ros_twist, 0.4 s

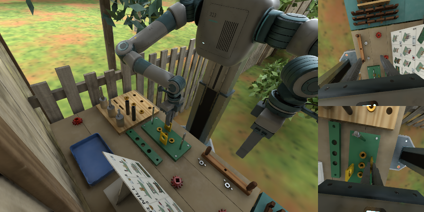R 400 7 61, 0 0 -100, -100 0 0, 7. L 448 369 295, 0 -1 -100, 100 0 0, 70. Base. Camera 869 351 683, -55 -51 -66, -73 68 9

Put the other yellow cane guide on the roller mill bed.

right_twist: {linear: {x: 0.000, y: 0.000, z: 0.000}, angular: {x: 0.00, y: 0.00, z: 0.00}}
right_gripper: {position: 0.018}
left_twist: {linear: {x: 0.000, y: 0.000, z: 0.000}, angular: {x: 0.00, y: 0.00, z: 0.00}}
left_gripper: {position: 0.070}
cmd_vel: {linear: {x: 0.000, y: 0.000}, angular: {z: 0.000}}
